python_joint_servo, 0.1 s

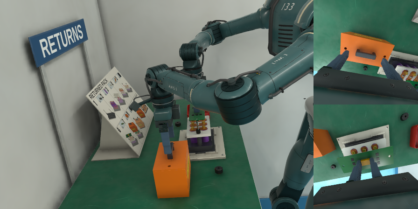R joints 76 32 -87 107 -103 90 -104, 412 -91 151, 1 -1 -100, -1 -100 1, 25. L joints 69 32 -74 89 72 -93 53, 498 147 142, 0 0 -100, -2 -100 0, 96. Torso joints 458. Base. Camera 366 1053 593, 16 -93 -34, -98 -11 -15
right.servo_j([1.322, 0.554, -1.514, 1.873, -1.803, 1.567, -1.818])
right.gripper.move(0.025)
left.servo_j([1.199, 0.565, -1.299, 1.557, 1.258, -1.626, 0.921])
left.gripper.move(0.096)
torso.move(0.458)
base.move(0.000, 0.000, 0.000)

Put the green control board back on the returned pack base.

right.servo_j([1.314, 0.553, -1.520, 1.866, -1.812, 1.558, -1.822])
right.gripper.move(0.017)
left.servo_j([1.191, 0.564, -1.302, 1.553, 1.252, -1.617, 0.921])
